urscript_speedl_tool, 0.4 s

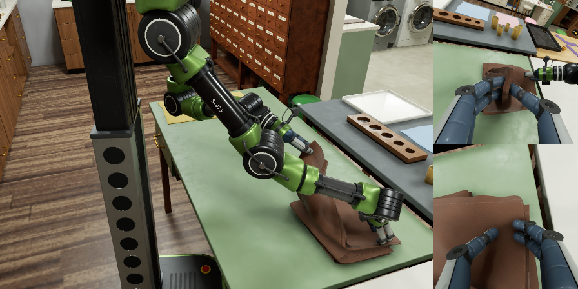R 502 831 834, 36 92 14, 26 4 -96, 24, tips 0 -21 145, 12 20 147, -12 20 146. L 290 622 990, 80 60 3, 18 -20 -96, 4, tips 0 11 143, 12 -9 144, -12 -11 145. Base. Camera 1687, 0 52 85, 100 0 0

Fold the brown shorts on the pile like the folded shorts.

speedl(in_tool([0.000, 0.000, 0.000, 0.00, 0.00, 0.00]), a=5) # right
rq_move(197) # right
set_thumb([0.000, 0.000, 0.000]) # right
set_index([0.000, 0.000, 0.000]) # right
set_middle([0.000, 0.000, 0.000]) # right
speedl(in_tool([-0.008, 0.004, -0.010, 0.01, 0.02, 0.02]), a=5) # left
rq_move(255) # left
set_thumb([0.000, 0.000, 0.000]) # left
set_index([0.000, 0.000, 0.000]) # left
set_middle([0.000, 0.000, 0.000]) # left
set_base([0.000, 0.000, 0.000])
